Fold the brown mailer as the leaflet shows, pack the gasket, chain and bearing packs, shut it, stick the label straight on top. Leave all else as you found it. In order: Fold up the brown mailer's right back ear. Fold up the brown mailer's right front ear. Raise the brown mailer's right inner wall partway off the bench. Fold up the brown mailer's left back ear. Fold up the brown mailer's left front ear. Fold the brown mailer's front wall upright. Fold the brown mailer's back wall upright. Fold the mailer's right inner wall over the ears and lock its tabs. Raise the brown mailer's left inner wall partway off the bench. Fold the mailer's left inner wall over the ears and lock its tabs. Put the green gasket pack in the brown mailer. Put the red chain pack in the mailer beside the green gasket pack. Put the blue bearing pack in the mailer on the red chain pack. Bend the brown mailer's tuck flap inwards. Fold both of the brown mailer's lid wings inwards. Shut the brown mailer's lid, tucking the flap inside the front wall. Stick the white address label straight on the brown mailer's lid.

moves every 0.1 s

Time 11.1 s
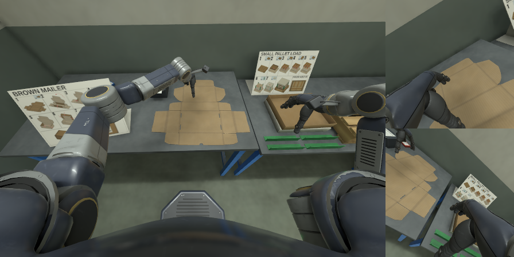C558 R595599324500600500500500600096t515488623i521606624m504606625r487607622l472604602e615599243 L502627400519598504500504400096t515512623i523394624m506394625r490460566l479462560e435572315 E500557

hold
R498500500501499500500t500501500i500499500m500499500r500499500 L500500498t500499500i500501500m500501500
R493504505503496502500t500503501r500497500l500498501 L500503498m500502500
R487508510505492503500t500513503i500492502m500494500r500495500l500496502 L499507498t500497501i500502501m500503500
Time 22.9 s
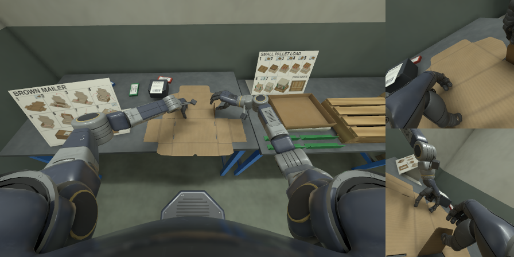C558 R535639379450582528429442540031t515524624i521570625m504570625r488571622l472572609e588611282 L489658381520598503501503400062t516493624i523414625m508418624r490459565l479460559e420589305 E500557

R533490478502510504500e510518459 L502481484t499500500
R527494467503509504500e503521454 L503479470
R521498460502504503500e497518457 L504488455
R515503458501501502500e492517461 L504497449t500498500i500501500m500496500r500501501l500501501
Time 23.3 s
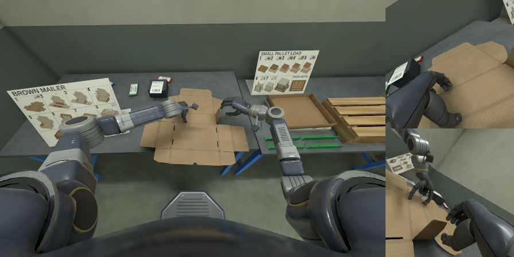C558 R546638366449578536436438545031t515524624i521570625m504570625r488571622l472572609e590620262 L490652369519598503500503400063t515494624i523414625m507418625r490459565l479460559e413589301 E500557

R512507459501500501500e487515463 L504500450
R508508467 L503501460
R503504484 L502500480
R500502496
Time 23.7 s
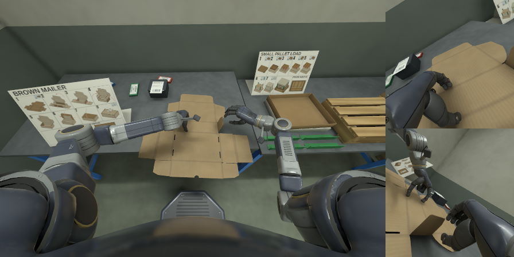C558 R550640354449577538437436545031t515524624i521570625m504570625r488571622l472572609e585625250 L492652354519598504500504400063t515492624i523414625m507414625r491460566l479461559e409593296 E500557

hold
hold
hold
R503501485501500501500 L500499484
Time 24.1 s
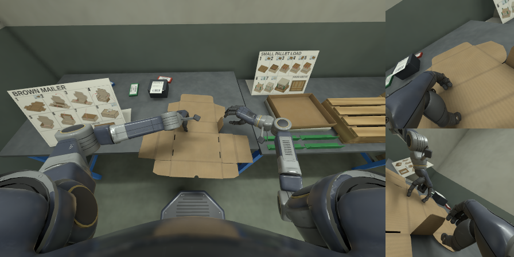C558 R550640353448577537437437545031t515524624i521570625m504570625r488571622l472572609e585625250 L492653353519598503500503400063t515492624i523414625m507414625r491460566l479461559e409593296 E500557

R508504471 L502501469t501499500
R510506463501500502500 L503504459e495511488
R511507459 L503507459e497511488
R511507458501499501500 L502514473t500501500e500511490
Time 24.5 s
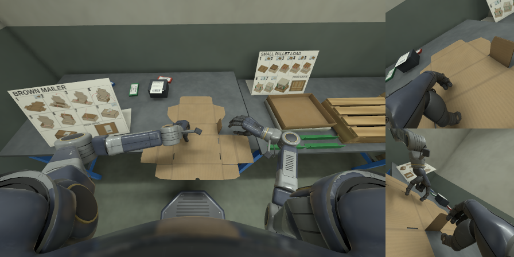C558 R555643337447575539439434544031t515524624i521570625m504570625r488571622l472572609e573630240 L493655337519598503500503400062t515491624i523414625m507414625r491460566l479461559e407598291 E500557

R510510460501499501500e454509493 L501519490500500500500e502509494
R505520469500499501500e456506502 L500519498
R500528478e469502504 L499517499
R499521489 L499517499t500499501
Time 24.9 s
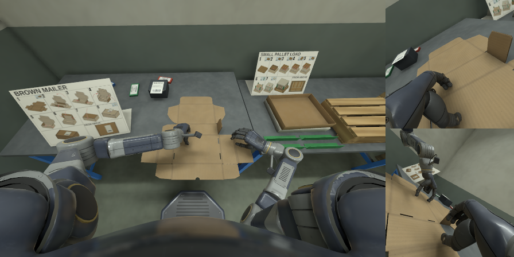C557 R557652325445574539439433543031t515524624i521570625m504570625r488571622l472572609e555632240 L494658337520598503500503400063t515493623i523414625m507414625r491460566l479461559e407600291 E500557

R499508497 L500517498
Lm499501501
R500500501
R501498500 L499514497t500498501
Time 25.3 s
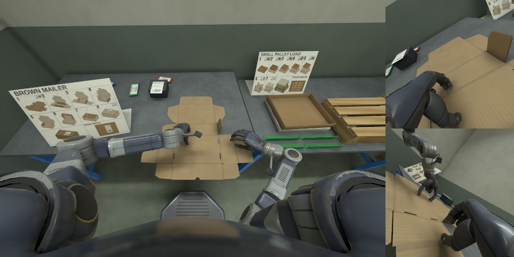C557 R557652325445574539439433543031t515524624i521570625m504570625r488571622l472572609e554632240 L494658337520598502500502400063t515493624i523414625m507414624r491460566l479461559e407600291 E500557

R503485498 L500499491
R505474493 L501483482m499501501
R505479480 L503481467m499502501e497503494
R504490466 L504490452t500501500e499507491
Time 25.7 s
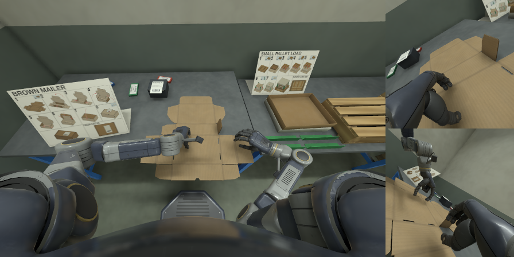C558 R559644318446575539439433543031t515524624i521570625m504570625r488571622l472572609e551632239 L494653325519598503500503400061t515491625i523414625m506415626r491460566l479461559e406600288 E500557

R503498461e473498502 L505498445e502512489
R502502463e479498500 L504501449m501500499e505513491
R501503474e489498496 L503504468
R502502484e497499493 L501507488
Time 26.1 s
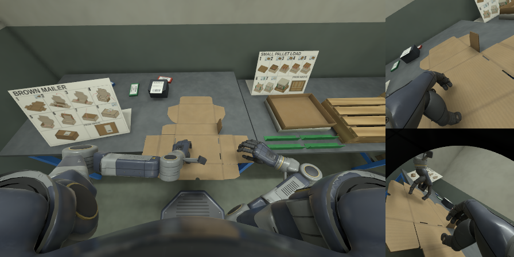C558 R560644305446574539439433543031t515524624i521570625m504570625r488571622l472572609e542631240 L496654308519598504501504400062t515492625i523414625m507415625r491460566l479461559e407605285 E500557

R500502488e501499490 L500508496m500499500
R500501489e502500488 L500508497
R501501489e502499488 L500508497
R501501488e502499489 L500508496
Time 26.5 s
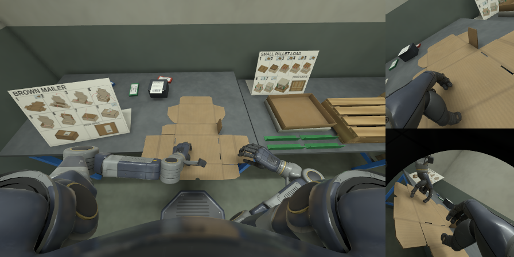C558 R560645300445574539439433543031t515524624i521570625m504570625r488571622l472572609e542631235 L496658307519598503500503400062t515492625i523414625m507414625r491460566l479461559e408606284 E500557

R501504488e501499488 L500508497
R498516487e498498487 L500511499
R497525488 L500516498
R499524493
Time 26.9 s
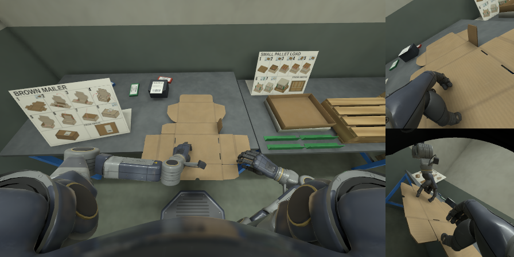C557 R559653296445574539439433542031t515524624i521570625m504570625r488571622l472572609e542630230 L496659308519598507501507400062t515492625i523414625m507415622r491460566l479461559e408607284 E500557

R501518498 L500513497m499499504
R499509501 Lm498499505
R496502501 Lm498499506
R492500500 Lm499498506
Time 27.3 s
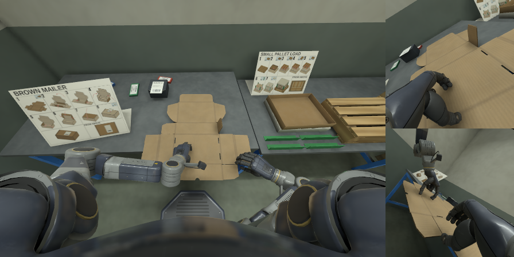C557 R559656296445574539439433543031t515524624i521570625m504570625r488571622l472572609e541630230 L496659308519598508501508400062t515492625i523415625m507416622r491460566l479461559e408607284 E500557

R490499499 L499513497m499497506
R490499499
R491498499 Lm499496506
R492493500497500496500
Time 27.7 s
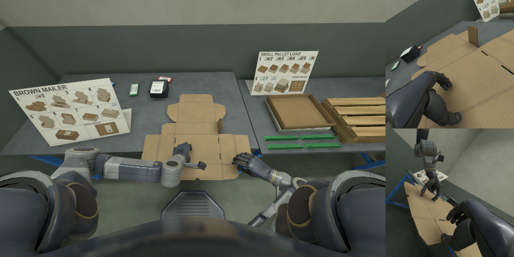C557 R554655295446575538438434543031t515524624i521570625m504570625r488571622l472572609e539629226 L496659308519598508501508400062t515492625i523415625m507416624r491460566l479461559e408607284 E500557

R493487501494500492500 Lm498495505
R491483501492500490500
R489482503491500488500 Lm498494505
R485482504491500487500
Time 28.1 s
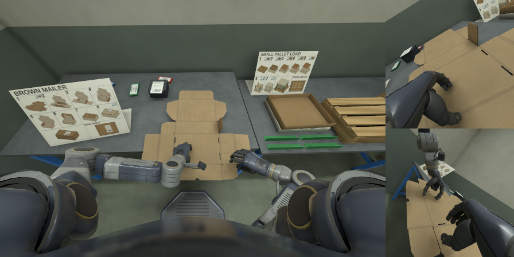C557 R551649295458586529430449549031t515524624i521570625m504570625r488571622l472572609e538627221 L496659308519598509501509400062t515492625i523415625m506416625r491460566l479461559e408607284 E500557

R482482505491500487500 Lm498493504
R481484505491500487500
R485486505493500490500 Lm498492504
R506491503499501500500
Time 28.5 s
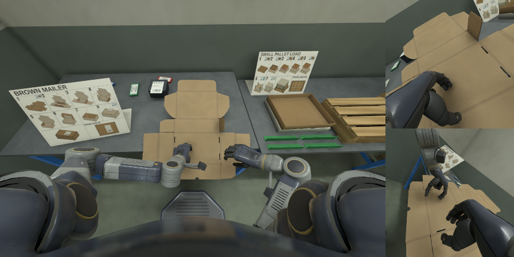C557 R544642297475595518422469555031t515524624i521570625m504570625r488571622l472572609e540626218 L496659308519598508501508400062t515492625i523415625m506416625r491460566l479461559e408607284 E500557

R526499501506500509500 Lm499492504
R533513500509500513500 Lm499487503
R529525499509500513500 Lm500484501
R520533499508500511500 Lm500482499
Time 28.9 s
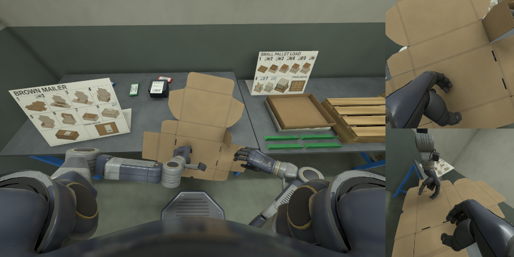C557 R555647296460587528429451550031t515524624i521570625m504570625r488571622l472572609e540629226 L496661306519598505500505400058t515492625i523416625m505422628r491460566l479461559e408607284 E500557

R511533499507500509500 Lm501481499
R504520500 Li501498500m501480498
Lm502479499
Li501497501m502478499
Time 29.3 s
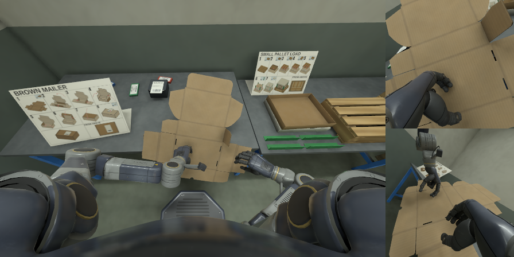C557 R558655296453582534433442547031t515524624i521570625m504570625r488571622l472572609e541630228 L496661306520598504501504400059t515492625i524416625m506421626r491460566l479461559e408607284 E500557

Lm502477499
Lm502476498
R501501501 Li500496500m502476498
R501501502 Lm502476498
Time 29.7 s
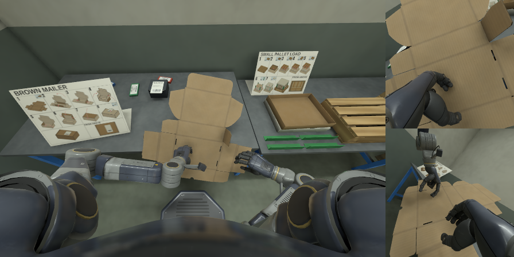C557 R558655296453582533433443547031t515524624i521570625m504570625r488571622l472572609e541630228 L496661306520598504501504400060t515492625i524416626m506418625r491460566l479461559e408607284 E500557

R501502503 Li499496500m501476499
Lm501476499
Lm501475499
Li500496499
Lm502474499
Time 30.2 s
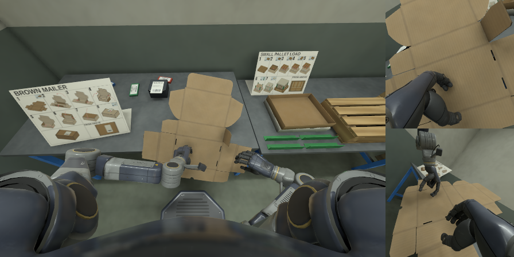C557 R558656297453582533433443547031t515524624i521570625m504570625r488571622l472572609e541630228 L496661306520598504501504400061t515492625i524415626m506417625r491460566l479461559e408607284 E500557

hold
Re504499494 Lm502473499
Re507499490
Re507499490
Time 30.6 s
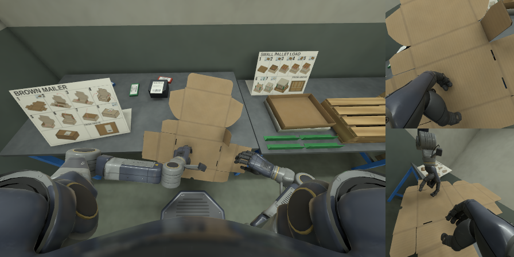C557 R558656297453582533433443547031t515524624i521570625m504570625r488571622l472572609e542629226 L496661305520598504501504400061t515492625i524414625m506417625r491460566l479461559e408607284 E500557

Re507498490 Lm502472498
Re508498489
Re509498488 Lm502471498
Re510497488 Li500498500
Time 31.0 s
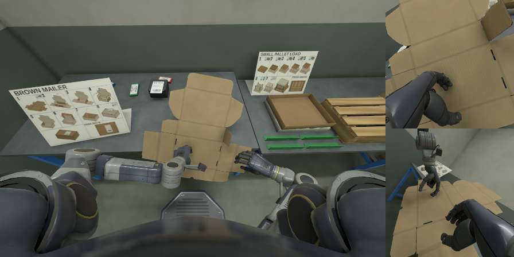C557 R558655297453582533433443547031t515524624i521570625m504570625r488571622l472572609e546629222 L496661305520598504501504400062t515492625i524413625m506417625r491460566l479461559e408607284 E500557

R500500501e511496487
R501490500e508497490 L496491511499502501500i500499500m502471498
R501476499 L493474512499503501500m502470498
R496477495501503502500 L485476514499508500500i500501500m500475498
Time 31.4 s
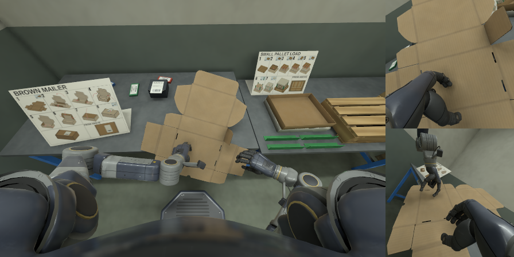C557 R558650296453582533433443547031t515524624i521570625m504570625r488571622l472572609e549627217 L495656307519598504499504400072t515492625i524412625m508398625r491460566l479461559e406605285 E500557

R488486490503507504500 L478492512499514500500i500502501m499496500
R482493486505509506500 L479506507500512500500i500502500m498520502
R481498485506510506500 L488517501500506499500m499524502
R483509488504508505500 L496520500m499517501e498499497
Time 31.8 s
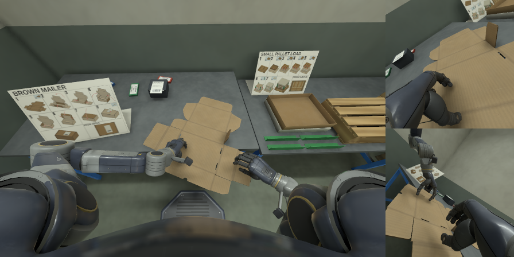C558 R552646291453576544443435551031t515524624i521570625m504570625r488571622l472572609e543620203 L488657310519598500484504401066t515492625i524415625m507407626r491460566l479461559e396594283 E500557

R486521493502504503500 L500517500m500508500
R492524497 L500517499m499506501
R499520500 Lm499506502
R500512501 Lt500496500m499507503
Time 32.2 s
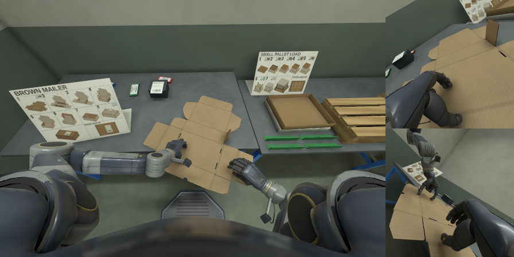C557 R548655290452574547447433552031t515524624i521570625m504570625r488571622l472572609e540617201 L487659312520598504483507402068t515495625i524415625m507411623r491460566l479461559e395594283 E500557

R497505502 Lt499495500m499507503
R494501502 Lm499508503
R492499501 Lt499493500m498508504
R490499501 Lm498509504
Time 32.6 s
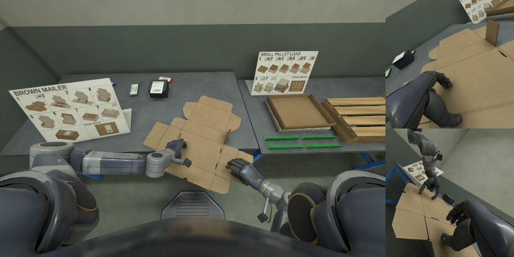C557 R546656290452574547447433552031t515524624i521570625m504570625r488571622l472572609e540617200 L487659312520598504484507402068t515496624i524415625m507411624r491460566l479461559e395594283 E500557

R490500501 Lt499492500m498510504
R492495501498501498500 Lt500491499
R493489502495501495500 Lm499511503
R492484503491500492500 Lt500490500
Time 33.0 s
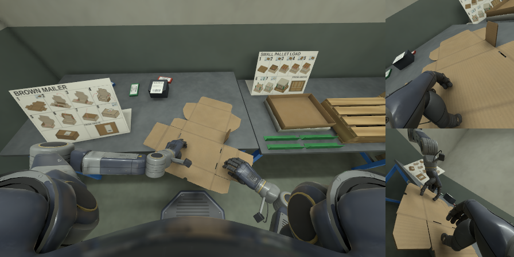C557 R542654290455577545445437555031t515524624i521570625m504570625r488571622l472572609e538614197 L488658312520598504483508402067t515495624i524415625m506411625r491460566l479461559e395594283 E500557

R490482504489499490500 Lt499490500m499512502
R487481506489500489500
R485482507489500488500 Lt499490501m499513502
R483483508489500488500 Lt499489501
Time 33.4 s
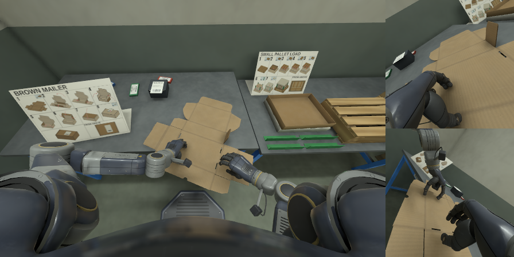C557 R537646291469590530436457563031t515524624i521570625m504570625r488571622l472572609e540611193 L488658312520598504484508402066t515494624i524415625m507411626r491460566l479461559e395594283 E500557

R482485509489500489500 Lm499514501
R498490505495500496500 Lt499489500
R520495498504500505500 Lt499488500m498515501
R530508494510500510500 Lm498515501
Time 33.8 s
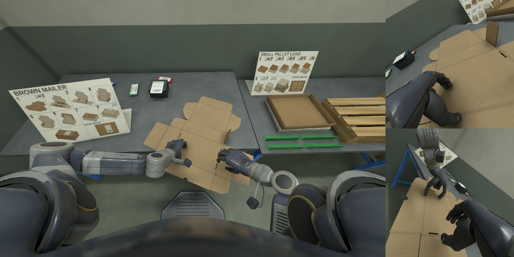C557 R535642293477594523433467566031t515524624i521570625m504570625r488571622l472572609e543613195 L488658312520598504484508402065t515493625i524415625m507412625r491460566l479461559e396594283 E500557

R531521494512500512500
R524530496511501511500 Lm499516500
R515534498509501509500
R507526499505500505500
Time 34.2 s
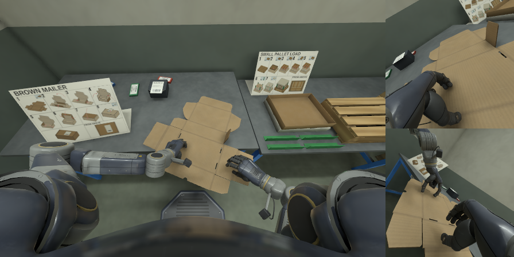C557 R546653290461583540441444558031t515524624i521570625m504570625r488571622l472572609e540615198 L487658312520598504483508402063t515492625i524415625m506412625r491460566l479461559e395594283 E500557

Lm499516500
R500502500500500500500 Lt499490499m499516500
hold
Lm498517500
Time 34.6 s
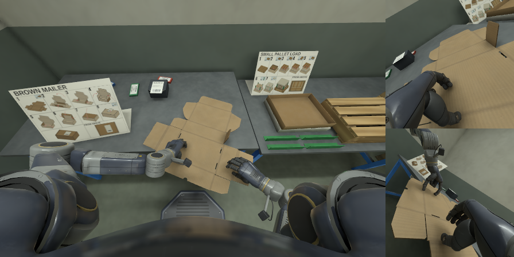C557 R547656290459582541442442557031t515524624i521570625m504570625r488571622l472572609e540616198 L488658312520598504483508402062t515491624i524415625m507413625r491460566l479461559e395594283 E500557

Re507498496
Re515495490
Re519493488 Lt499492500
R500500501e520493489 Lt499493500m499518500
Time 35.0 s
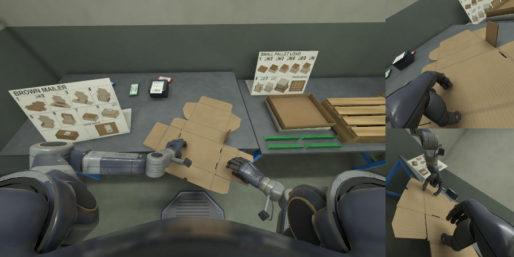C557 R547655290459582541442442557031t515524624i521570625m504570625r488571622l472572609e545614195 L488658312520598504483508402061t515490624i524415625m506413625r491460566l479461559e395594283 E500557

Re521492489
R501494500e517492490 L499509495t499494500
R503482498e508492492 L500492495495500501500
R503477494501501501500 L502482496496503501500
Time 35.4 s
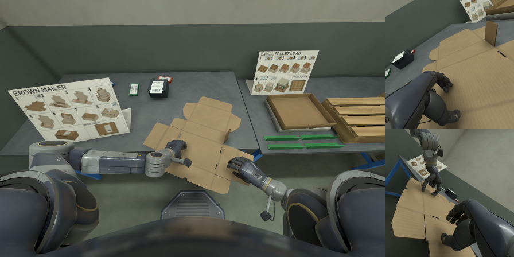C558 R547652289459582541442442557031t515524624i521570625m504570625r488571622l472572609e552610190 L487657311519598502483505402049t514485624i524415625m505427625r491460566l479461559e395593283 E500557

R501482487502505502500 L506484497498510500500t500503500m500496500
R499489481503508503500 L507496495499514500500t501506500m501487500
R498495477504509503500 L507507495500513500500t501506500m501486500
R497499477504509503500 L505513496500509500500t501504500
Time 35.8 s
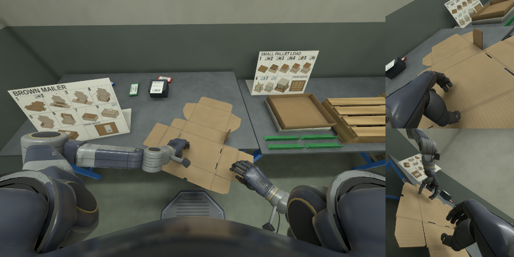C558 R548646282461579548450438561031t515524624i521570625m504570625r488571622l472572609e543602184 L490654309519598497467503406058t515490624i524415625m506418625r491460566l479461559e395587287 E500557

R496501480504509504500e476478490 L503515498
R496507484504507503500e486483493 L501515499500501499500
R496518489502504502500e493495499 L500514499
R496524494e501503501 L500516498
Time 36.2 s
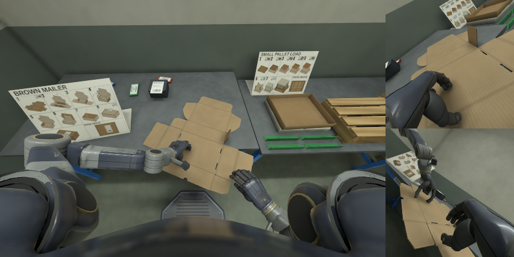C557 R546650276464574556459433562031t515524624i521570625m504570625r488571622l472572609e536595181 L491659309520598498463505407062t515492624i524415625m506416623r491460566l479461559e395589286 E500557

R500522498500500500500e508506501 Lm500498503
R502515500500500500500e507505501 Lm500497504
R499507502 Lm500497505
R495502503 L499513498m500496505
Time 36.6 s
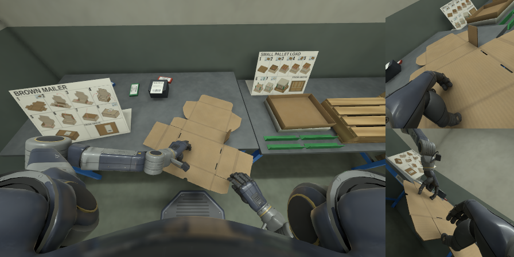C557 R545656275463574557460433562031t515524624i521570625m504570625r488571622l472572609e538597182 L491659310520598500463507407062t515493624i524415625m506417622r491460566l479461559e395590286 E500557

R492500503 Lm500495506
R491500503 Lm500494506
R491500503 Lt500498500m500494506
R492497503498500499500 Lm499493506
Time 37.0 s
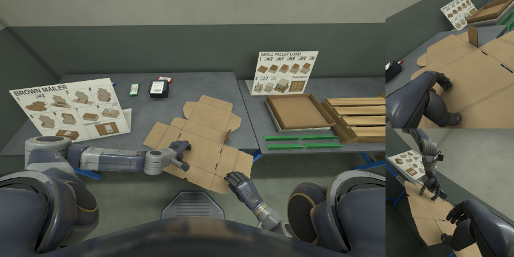C557 R542656276464574556460433562031t515524624i521570625m504570625r488571622l472572609e536596182 L491659310520598500463508407062t515493624i524415625m507417623r491460566l479461559e395590286 E500557

R493491503495500497500 Lt500497500m499492506
R493486504491500494500e493485494 Lt500497501
R492483506488500493500e495482492
R490481508487500492500e502482491
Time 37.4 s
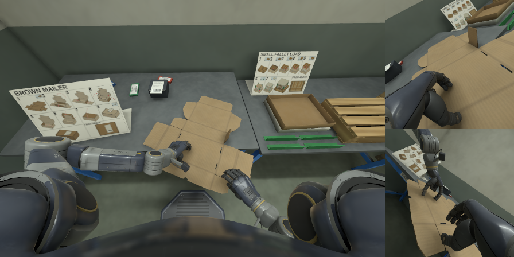C557 R538651277470583547455444570031t515524624i521570625m504570625r488571622l472572609e534590180 L491659310520598501463508407061t515492625i524415625m506417625r491460566l479461559e395590286 E500557

R488482510486500491500e507485491 Lm500491504
R486483512486500491500e507493495 Lt500498500
R484484513487500492500 Lm500490504
R492488509491500494500e502506502 Lt500498499
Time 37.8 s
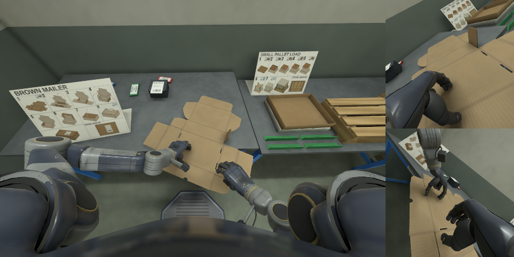C557 R532644281481594528448466579031t515524624i521570625m504570625r488571622l472572609e536587178 L491659310520598501463508407061t515492625i524415625m506416625r491460566l479461559e395591286 E500557

R510494499500500500500e504498498
R524501492508500506500e497494497 Lm500490504
R529513489512500508500e485504506 Lm500489504
R528524489514500509500e487516511
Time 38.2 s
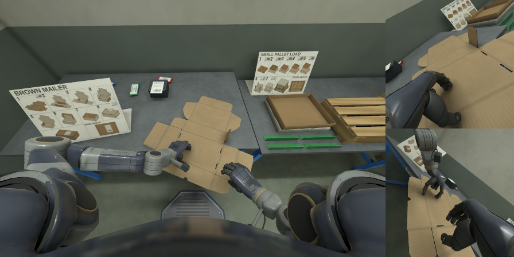C557 R538643279478592533450460577031t515524624i521570625m504570625r488571622l472572609e534587178 L491658310520598501463508407061t515492624i524415625m506416625r491460566l479461559e395590286 E500557

R521532493513501508500e501520510
R513533497509501506500e507520509 Lm501489504
R506522499505500503500e505513506
Re502505502 Lm501488504
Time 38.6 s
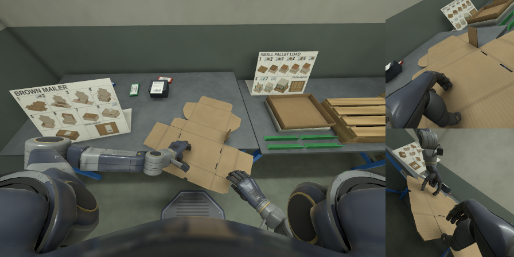C557 R545655276469582548455443569031t515524624i521570625m504570625r488571622l472572609e535595182 L491659310520598501463508407061t515492624i524415625m506416625r491460566l479461559e395591286 E500557

R500502501499500500500 Lt500498501
hold
R501498501 L500515501
R504484501 L501514506t499499500m500487504
